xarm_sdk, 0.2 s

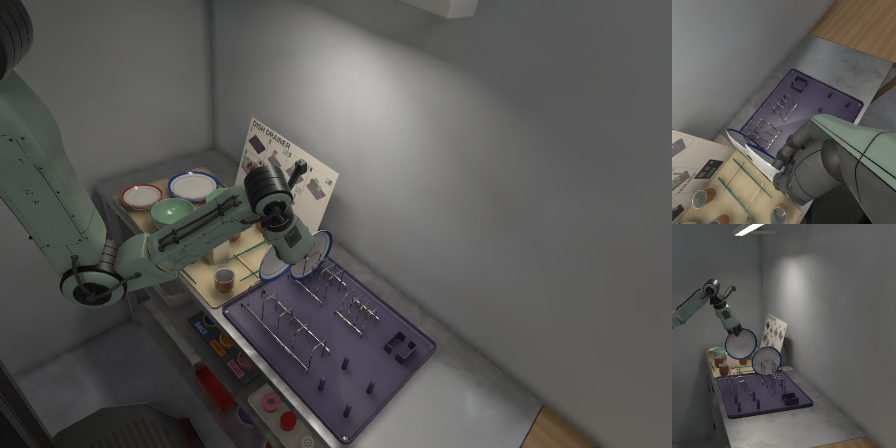R 506 -82 1104, 22 72 -65, 36 -68 -64, 0, tips 20 46 147, 31 65 149, 8 64 148, -13 52 67. Base. Camera 60 -622 1729, 59 51 -63, 74 -65 16
arm.set_servo_cartesian([505.6, -82.4, 1103.6, -135.7, -24.1, 5.8])
arm.set_gripper_position(0)
arm.move_thumb(19.7, 46.0, 147.3)
arm.move_index(30.7, 65.2, 149.4)
arm.move_middle(7.7, 64.5, 148.0)
arm.move_ring(-13.4, 51.7, 67.4)
base.move(0.0, 0.0, 0.0)

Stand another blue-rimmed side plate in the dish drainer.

arm.set_servo_cartesian([548.1, -84.4, 1100.4, -136.1, -24.2, 5.1])
arm.set_gripper_position(3)
arm.move_thumb(21.8, 58.2, 143.0)
arm.move_index(29.0, 57.1, 146.2)
arm.move_middle(7.3, 59.5, 145.8)
arm.move_ring(-13.4, 51.7, 67.3)
